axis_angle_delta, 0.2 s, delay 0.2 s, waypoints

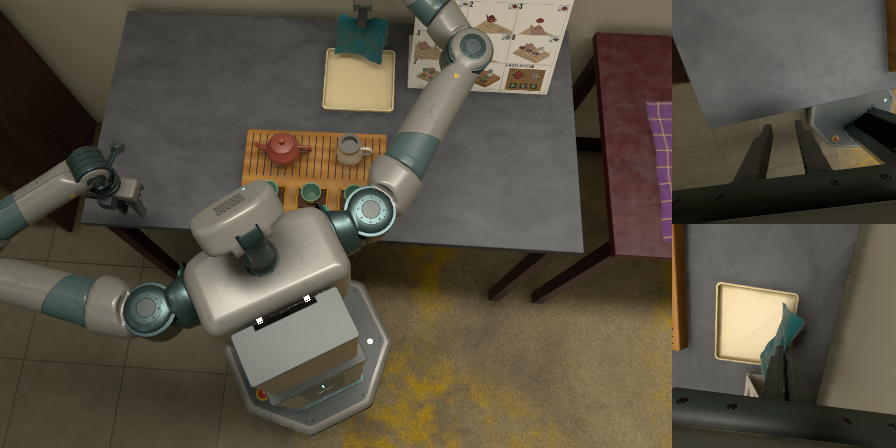R 623 -501 975, 0 0 -100, 87 -49 0, 4. L 405 248 922, 0 0 -100, -56 -83 0, 36. Base. Camera -271 -26 2264, 30 -12 -95, -43 -90 -2

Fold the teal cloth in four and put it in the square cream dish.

right position: 0.0 0.0 0.1; gripper: 0.0
left position: 0.0 0.0 0.0; rotation: 0.16 -0.98 0.13 0.4
base: 0.0 0.0 0.0
